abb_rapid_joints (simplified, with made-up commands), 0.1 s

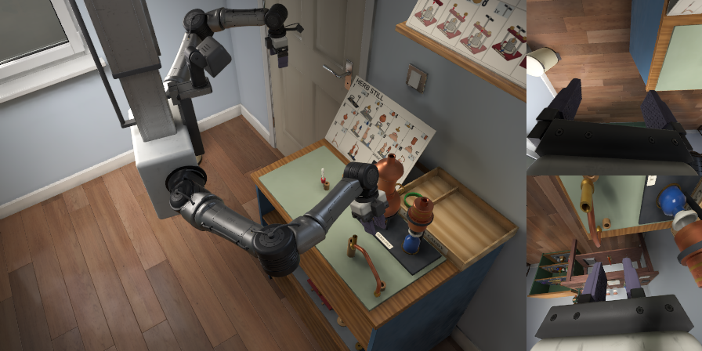R joints 122 63 -117 97 -101 96 -77, 531 -485 1083, 13 -42 -90, 96 29 1, 28. L joints 133 49 -116 91 117 -98 38, 516 326 1190, 0 0 -100, 0 -100 0, 94. Torso joints 278. Base. Camera 78 -1116 2115, 15 67 -73, 95 -30 -8
T_ROB_R: MoveAbsJ [121.8,62.8,-116.5,97.1,-101.3,96.3,-77.2], v10, fine, tool0;
T_ROB_R: g_MoveTo 28.3;
T_ROB_L: MoveAbsJ [132.5,49.2,-115.7,91.2,116.7,-97.6,37.6], v10, fine, tool0;
T_ROB_L: g_MoveTo 94.0;
Set_torso [277.9];
Set_base [0.0,0.0,0.0];

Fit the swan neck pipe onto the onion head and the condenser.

T_ROB_R: MoveAbsJ [121.2,64.8,-120.1,100.6,-103.4,97.1,-67.7], v300, fine, tool0;
T_ROB_L: MoveAbsJ [132.6,49.1,-115.6,91.1,116.7,-97.7,37.6], v10, fine, tool0;
Set_base [0.0,-0.2,0.0];
